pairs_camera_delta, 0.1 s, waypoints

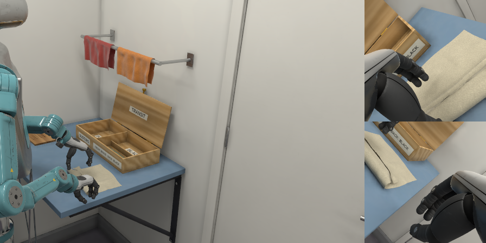R -356 288 1465, 8 80 59, 56 -53 64, 17, tips 15 31 124, 21 63 125, 4 63 125. L -442 186 1662, -9 93 36, -81 14 -57, 73, tips 15 -3 124, 21 -90 126, 4 -90 125. Base. Camera 1675, 9 -93 -36

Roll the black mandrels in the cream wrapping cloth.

R: position x=-7 y=+18 z=-23 rotation rx=+2.3 ry=-1.7 rz=-2.1 grip=+1 thumb thumb_x=+0 thumb_y=-1 thumb_z=+0 index index_x=+0 index_y=+1 index_z=+0 middle middle_x=+0 middle_y=+0 middle_z=+0 | L: position x=+9 y=+11 z=-14 grip=-1 thumb thumb_x=+0 thumb_y=+0 thumb_z=+0 index index_x=+0 index_y=+0 index_z=+0 middle middle_x=+0 middle_y=+0 middle_z=+0 | base forward=+0 left=+0 turn_left=+0.0
